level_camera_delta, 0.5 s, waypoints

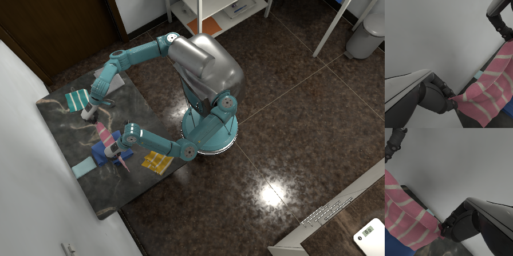R -544 1343 574, -7 99 -7, -77 -10 -63, 0, tips 14 37 125, 20 50 125, 4 44 125. L -409 1332 388, -9 99 -5, 88 10 46, 0, tips 15 -36 125, 21 -51 126, 4 -51 125. Base. Camera 2409, -3 93 37, 100 3 0

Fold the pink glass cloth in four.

R499500500t502511497i499492498m500498499 L500500500501500498500t501486496i499507497m500503498 B450392499
